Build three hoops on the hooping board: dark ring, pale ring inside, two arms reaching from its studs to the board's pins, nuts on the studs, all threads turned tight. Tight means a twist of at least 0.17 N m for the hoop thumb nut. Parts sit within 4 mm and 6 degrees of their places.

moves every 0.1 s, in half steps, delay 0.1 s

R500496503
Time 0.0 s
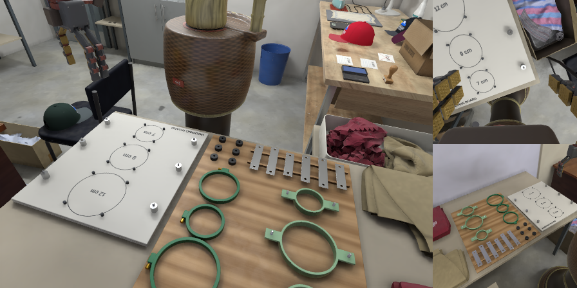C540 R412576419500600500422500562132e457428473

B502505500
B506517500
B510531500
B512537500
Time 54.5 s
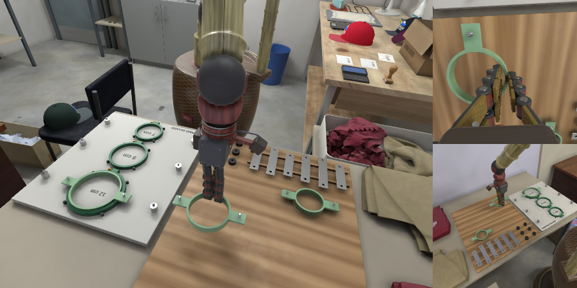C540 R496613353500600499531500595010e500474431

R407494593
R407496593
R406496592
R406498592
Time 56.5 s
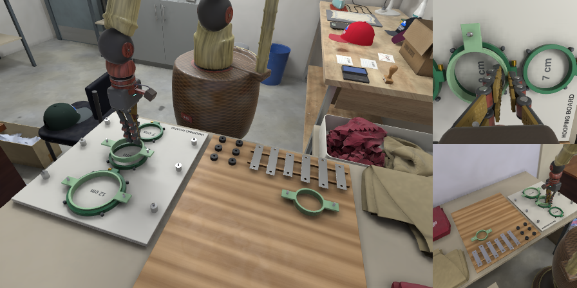C540 R441623407500600500531500595010e472466456

R499498498
hold
hold
hold
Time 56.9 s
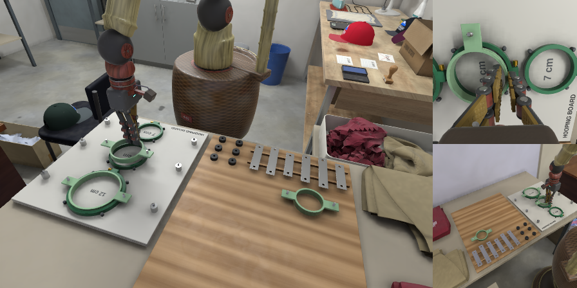C540 R441623406500600500531500595010e472466456

hold
R500502503
R500506503
R500508503
R500504503
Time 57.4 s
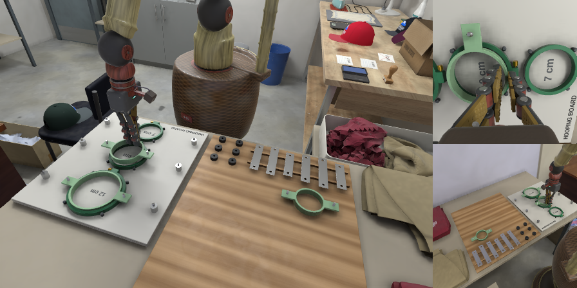C540 R441625406500600500531500595010e471467455

R500502503
hold
R500500503
hold
hold
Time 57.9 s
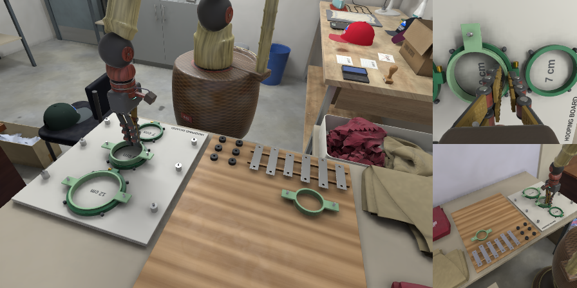C540 R441625406500600500531500595010e471467455

hold
R501500502500500500540
R501500502500500500540
R500500503500500500540
R500498503500498500540
R500496503500498500540
R500492503500500500540
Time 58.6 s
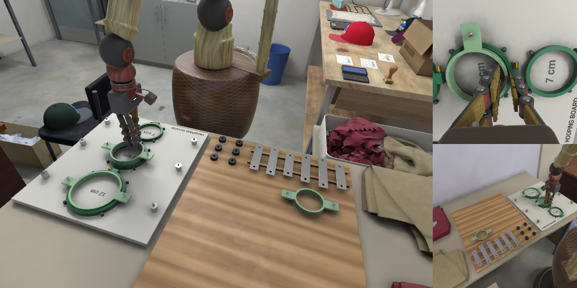C540 R441625406500600500530500595022e471467455

R500488503500502500540
R500482503500500500540
R498476497500500500540
R496474488500500500533
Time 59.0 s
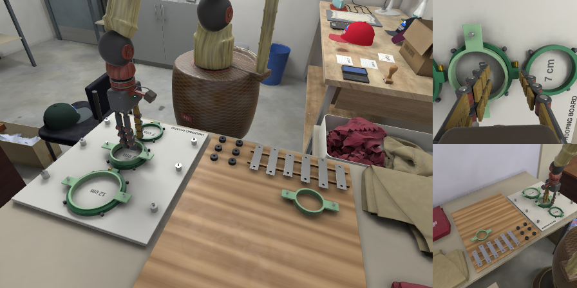C540 R441623406500600500530500595058e472466456

R492482476
R490494470
R488500467
R488500467
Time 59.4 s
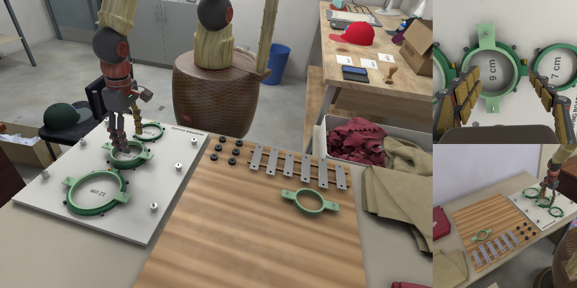C540 R438621399500600500531500595082e471467453

R488498474
R493500483
R497502492
R500502500
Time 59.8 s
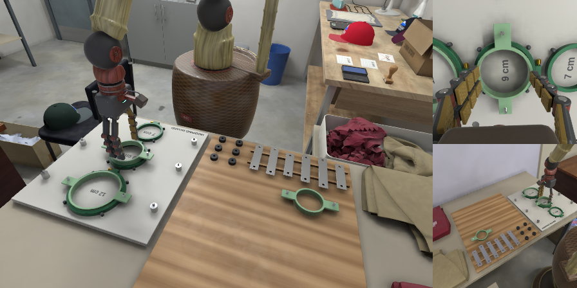C540 R437622396500600500531500595082e470469451

R500504503
R500504503
R500508503
R500512503
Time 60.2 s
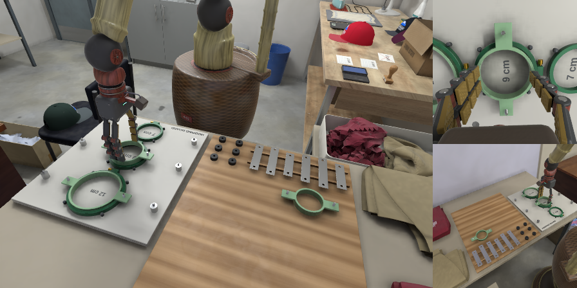C540 R437623396500600500531500595082e470469450

R501518504
R501526504
R500528503
R500528503
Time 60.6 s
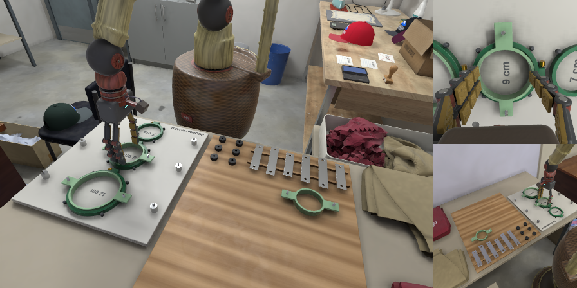C540 R437626396500600500531500595083e468471448

R500528503
R501530504
R501530504
R501528504
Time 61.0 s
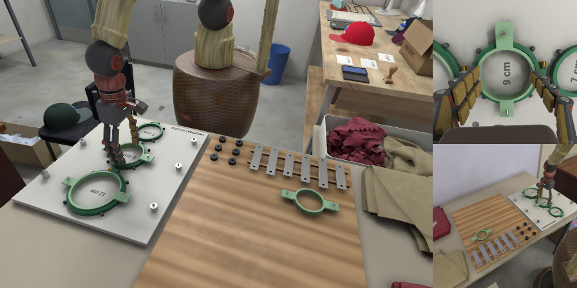C540 R437626395500600501531499595085e468472447

R502520506
R502510509
R500502507
R502494506
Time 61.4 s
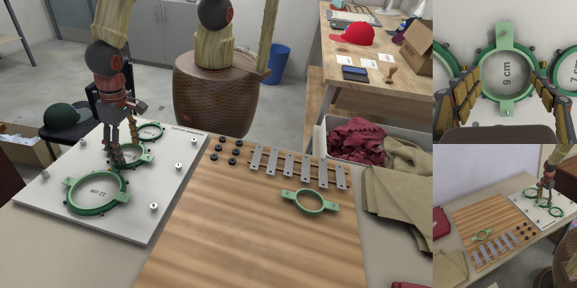C540 R437626395500600500531500595082e468472448

R501490504
R501486504
hold
hold
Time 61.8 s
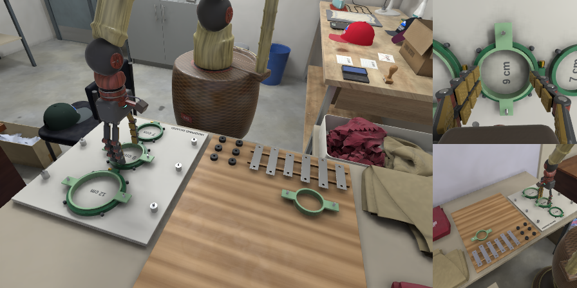C540 R437624396500600500531500595082e469470449

hold
hold
R512482499500500500460
R531466495500500500460
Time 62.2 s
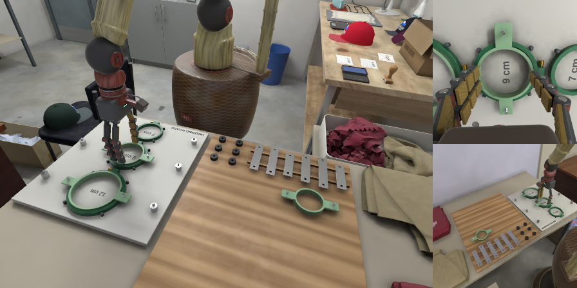C540 R438624396500600500531500595082e470470450

R566458486500500500460
R599464479
R621472472
R629478469499500498460
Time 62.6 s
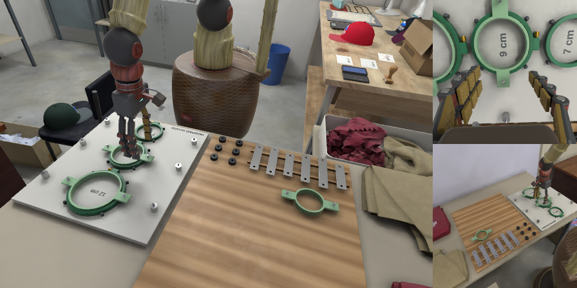C540 R455617391499600500531500595072e481465452

R632484470500500497460
R631486468499500496460
R632490470
R632492470
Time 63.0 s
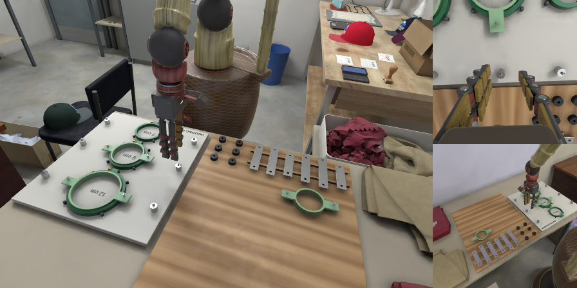C540 R485614384499600500531500595033e493463450

R633492468
R633494468
R633496468
R633498468
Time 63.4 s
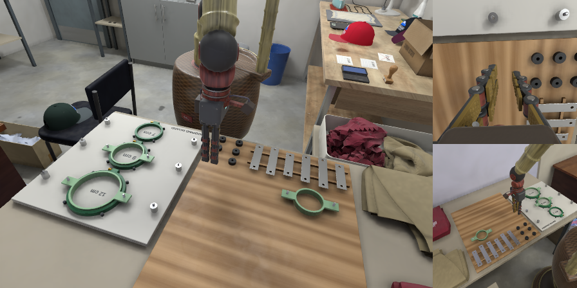C540 R508614379499600500531500595024e505464447

R632498467
R633500468
R632502470
R633502468
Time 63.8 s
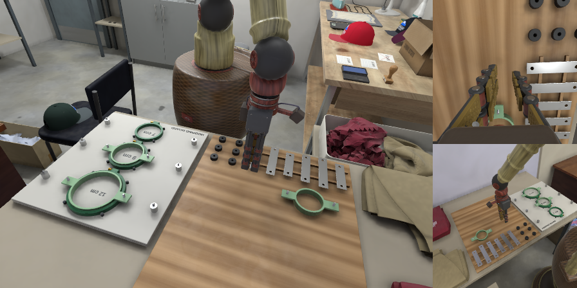C540 R534614372499600500531500595024e517468442

R632506467
R631510468
R620516471
R604520475
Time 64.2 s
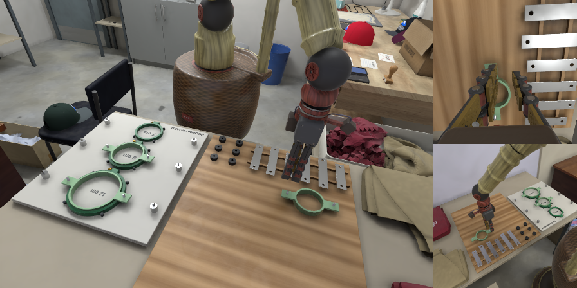C540 R560616366499600500531500595024e530475437

R569530486
R534534492
R507524500
hold
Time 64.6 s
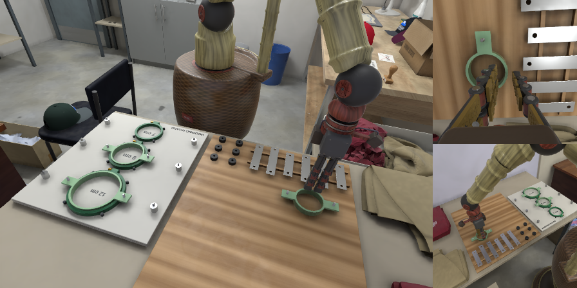C540 R569623364500600500531500595024e536481433

hold
hold
hold
hold
R500506500
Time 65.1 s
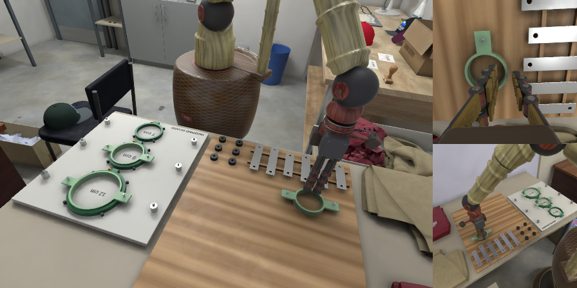C540 R569623364500600500531500595024e536481433

R498514501
R500520503
R500520503
R500516503
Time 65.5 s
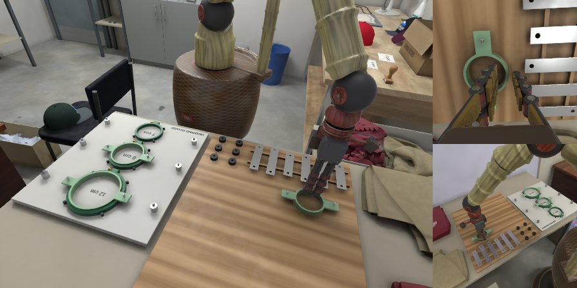C540 R569626363500600500531500595024e537483431

R500512503
Re511504477
R500502503
hold
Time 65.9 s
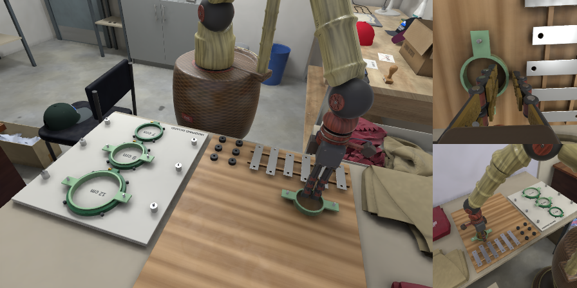C540 R569629363500600500531500595024e537484430

hold
hold
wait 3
R501494504
hold
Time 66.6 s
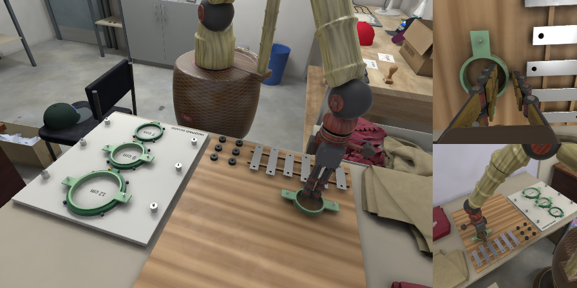C540 R569629363500600500531500595024e537484430

hold
hold
R500498503500500500476
hold
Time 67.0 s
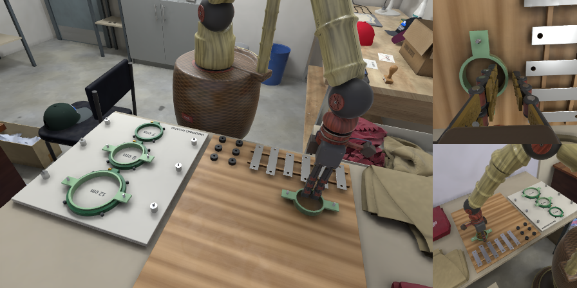C540 R570629364500600500531500595024e537484430

R500496503
hold
hold
hold
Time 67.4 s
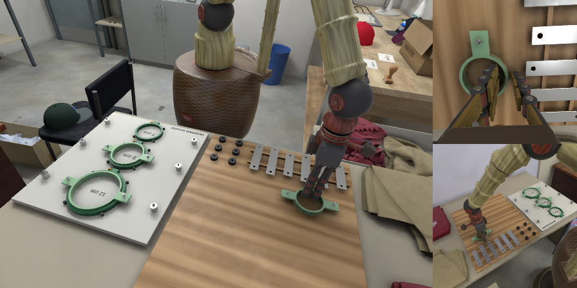C540 R570629364500600500531500595013e537484430

hold
hold
hold
hold
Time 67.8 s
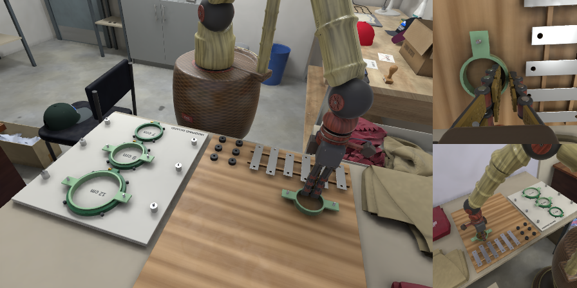C540 R570629364500600500531500595012e537484430

R500492503
R500476503
R494456505
R467442522
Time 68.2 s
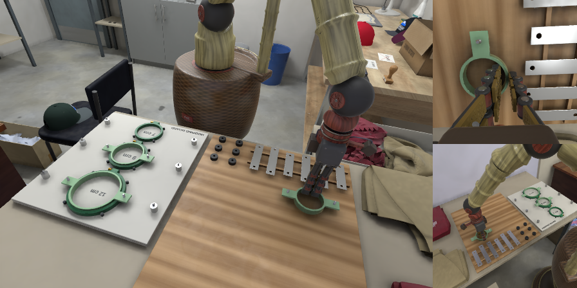C540 R569625364500600500531500595012e536481432

R431444544
R404454561
R393466567
R390478569
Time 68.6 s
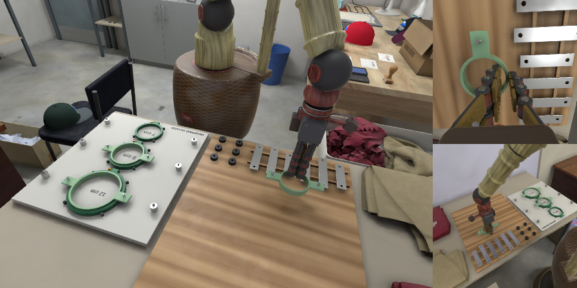C540 R550616375501600499531500595012e526470441

R388484568
R387488569
R388490570
R388490570
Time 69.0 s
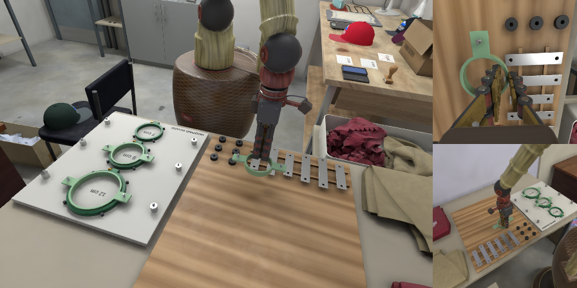C540 R528614389501600500531500595012e514462451

R386492572
R385494570
R385496570
R387496569
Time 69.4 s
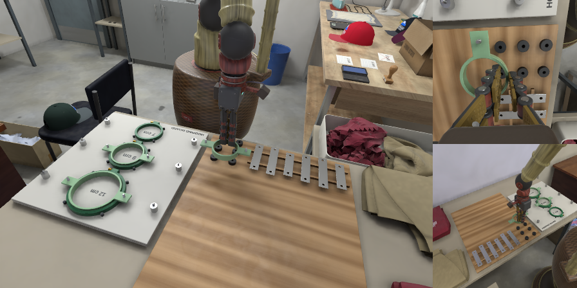C540 R508613400501600500531500595012e504458460

R385496570
R386500572
R386502572
R385504570
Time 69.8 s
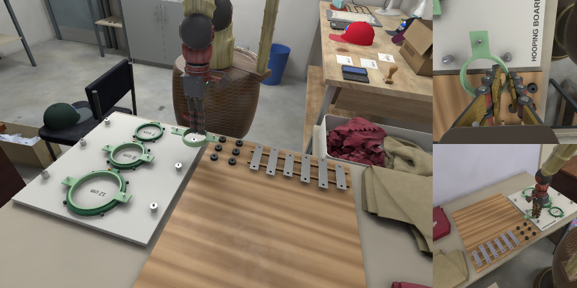C540 R485614414502600500531500595012e495455468

R384504568
R385506570
R388510570
R397516566
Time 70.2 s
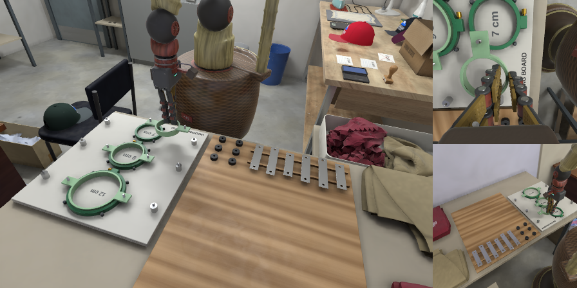C540 R460616429502600499531500595012e486455473

R410522557
R440530537
R471534519
R492524506
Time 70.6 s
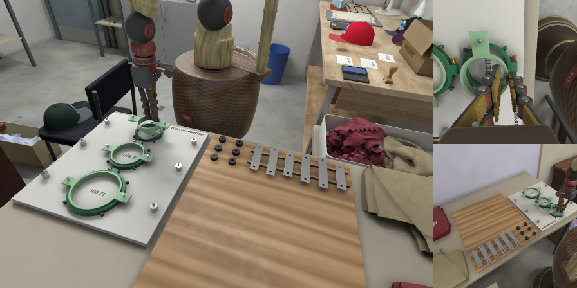C540 R450622435501600500531500595012e478458472

hold
hold
hold
R498498501
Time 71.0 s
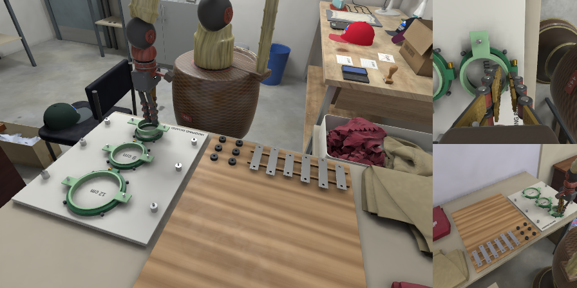C540 R450622435500600500531500595012e477459471

R498500501
R500504500500502500500
R500506500
R501506502
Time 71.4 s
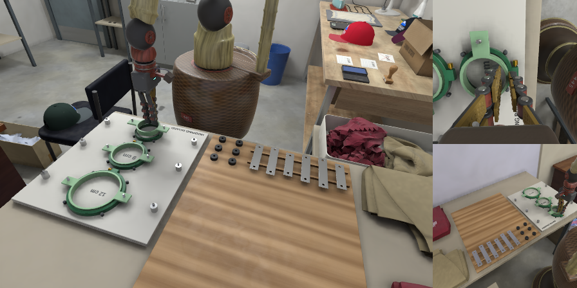C540 R450624434500600500532500595012e476459470

R500504503
hold
R500500503
hold
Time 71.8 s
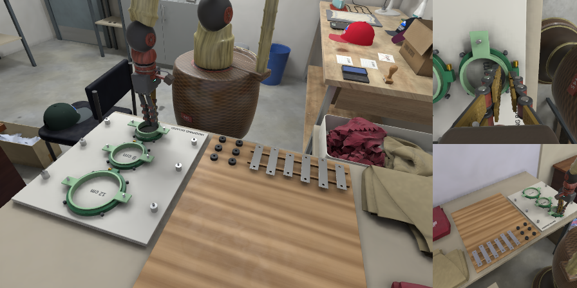C540 R450625434500600500532500595012e476460469

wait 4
R500500503
hold
hold
R500500503500500500540
R500502503500500500540
R500500503500500500540
R500500503500500500540
R500498503500500500540
R500494503500500500540
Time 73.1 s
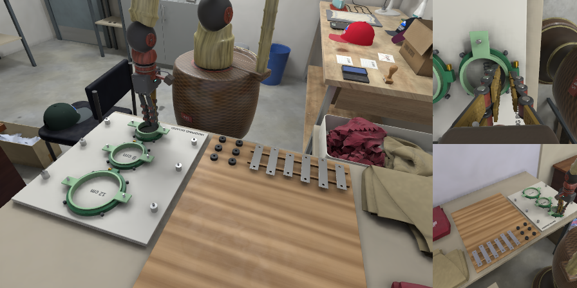C540 R450625434500600500532500595020e475460469

R500488503500500500538
R501482502
R499478498
R497476492
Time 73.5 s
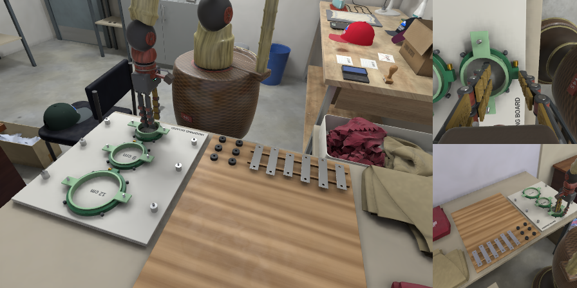C540 R450623434500600500532500595054e477459471

R493482483
R491492477
R489498476
R491498477
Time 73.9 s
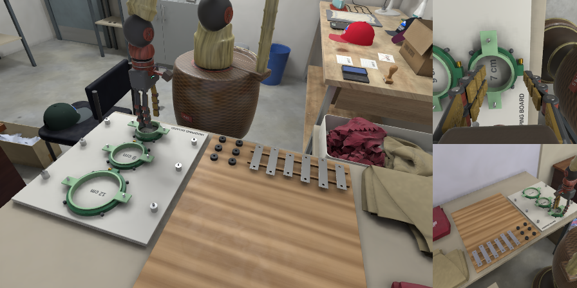C540 R448621430500600500532500595062e477459470

R494498482
R496500488
R496500495
R497500500
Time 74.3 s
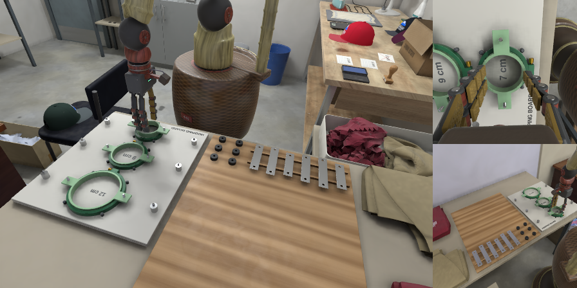C540 R447621427500600500532500595062e476460468

R500502503500498500500
R500504503
R501508502
R501512502
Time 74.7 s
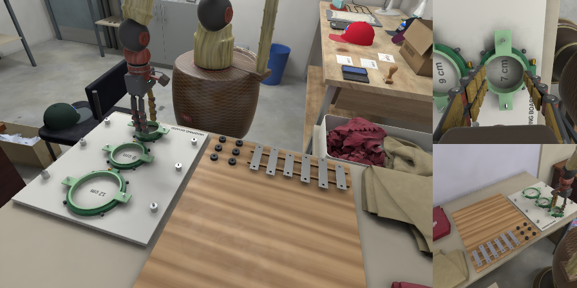C540 R447622427500600500531500595062e475460466

R500518503
R501526504
R501530504
R501532504
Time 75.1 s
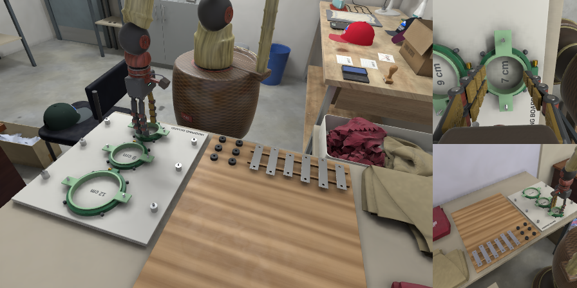C540 R447625426500600500531500595062e474462464

R501528504
R501530504
hold
hold
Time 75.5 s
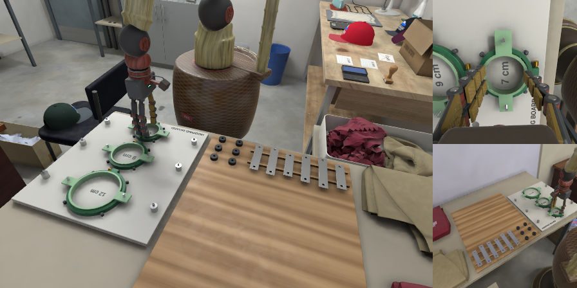C540 R447625426500600500531500595064e473463464

R501520504
R502512506
R502502506
R502494506
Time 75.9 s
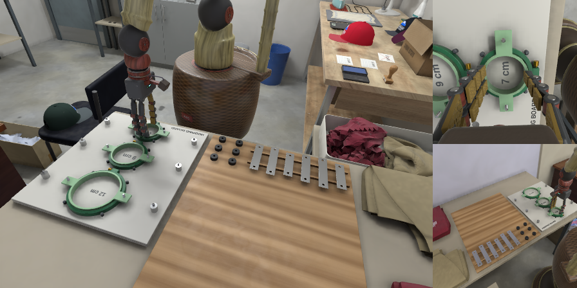C540 R447625426500600501531499595062e474462464

R502490506
R501486504
hold
hold
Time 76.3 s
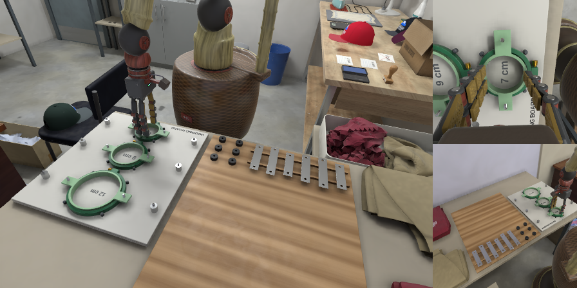C540 R447624426500600500531500595062e475461466

hold
hold
R513484498500496500476
R532470493500488500500
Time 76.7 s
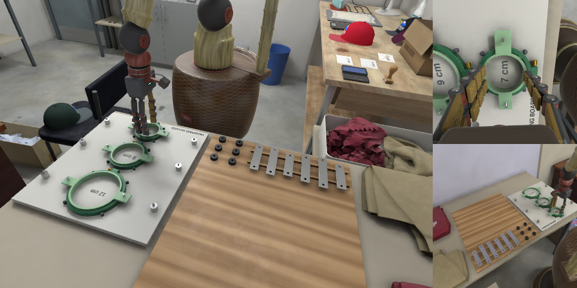C540 R448623426500600500530500595062e475461466

R566464481500474500500
R595472474500464500500
R615480464500454500500
R624484463499452498500
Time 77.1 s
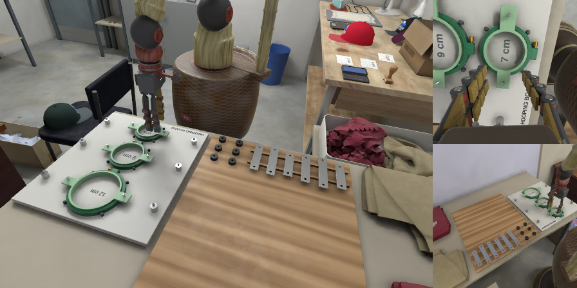C540 R462618422499600500512500599051e486457468

R627488460500450497500
R629490462499450496500
R629492462499448496500
R629494462498450497500
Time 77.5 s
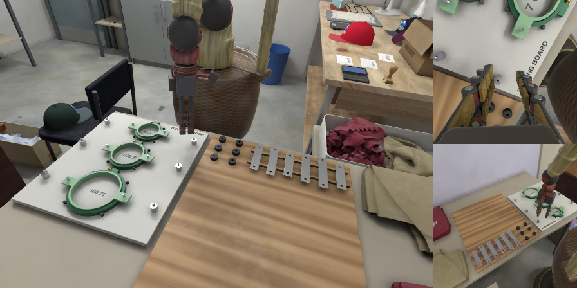C540 R487616414499600500478499597038e497456466

R629496462500450497500
R630498464500450497500
R630498461499448496500
R629500462499448496500
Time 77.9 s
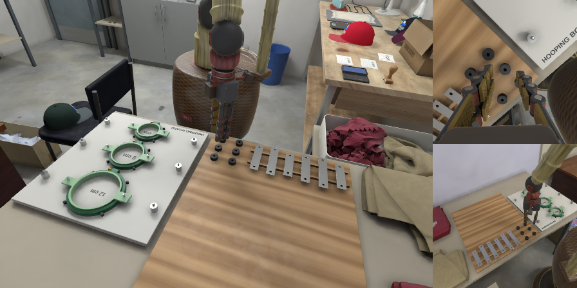C540 R512615407498600500446499584038e508458462

R629502462499450496500
R629504462500450497500
R627506460500450497500
R626510462500450497500
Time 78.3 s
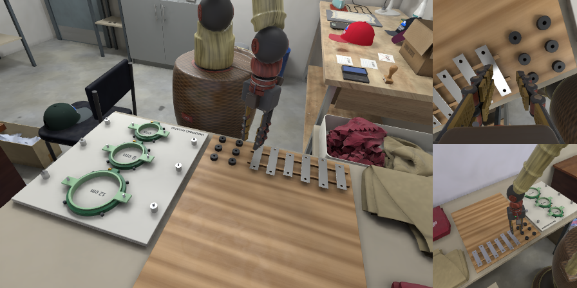C540 R538616399498600500420498560038e520462455

R617516466499454496500
R602522469498460497500
R566530481498474497500
R531534492
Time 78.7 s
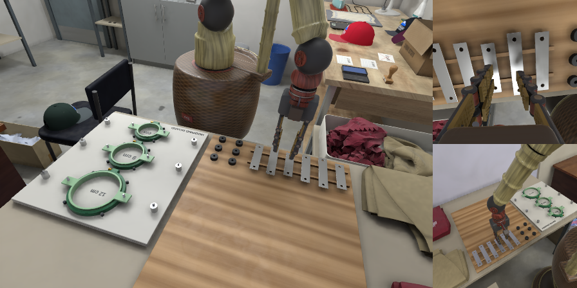C540 R560620392499600500406499534038e531468449

R506524501500496497500
hold
hold
hold
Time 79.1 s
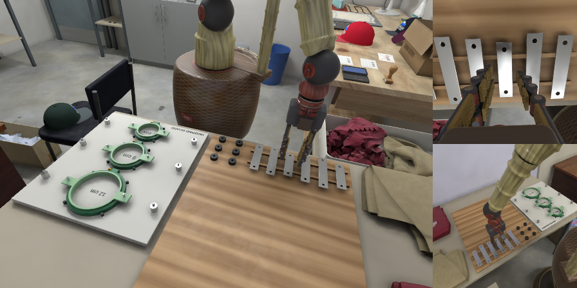C540 R562625392500600500405500530038e532470447

R501498502
R500502500
R498506501500502500500
R498512501
